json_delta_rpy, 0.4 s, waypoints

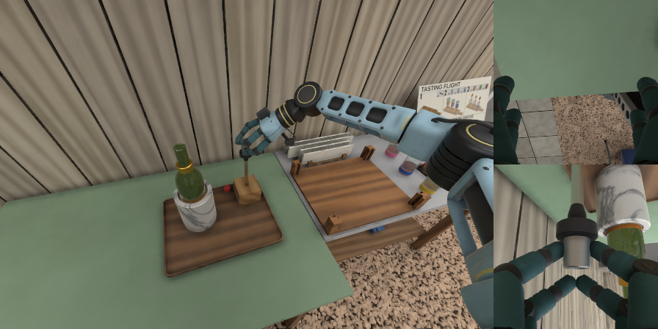R 600 -88 245, 17 75 -64, -98 22 0, 18, tips 18 -16 131, 19 18 131, -19 7 127, -19 -7 127. L 348 451 339, 0 0 -100, 0 -100 0, 112, tips 19 66 131, 19 -66 131, -19 -66 131, -19 66 131. Base. Head -10 44. Camera 134 -14 616, 71 -13 -69, -18 -98 0

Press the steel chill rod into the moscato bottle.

{"right": {"position": {"x": 0.1, "y": 0.1, "z": 0.2}, "grip": 0.02, "thumb": {"thumb_x": 0.1, "thumb_y": 31.0, "thumb_z": -19.0}, "index": {"index_x": 0.0, "index_y": -46.2, "index_z": -35.1}, "middle": {"middle_x": 0.0, "middle_y": -31.8, "middle_z": -25.4}, "ring": {"ring_x": 0.0, "ring_y": 31.8, "ring_z": -25.4}}, "left": {"position": {"x": 0.1, "y": 0.1, "z": -0.1}, "rotation": {"roll": 0.0, "pitch": -0.1, "yaw": 0.0}}, "base": {"forward": 0.1, "left": 0.0, "turn_left": 0.0}}
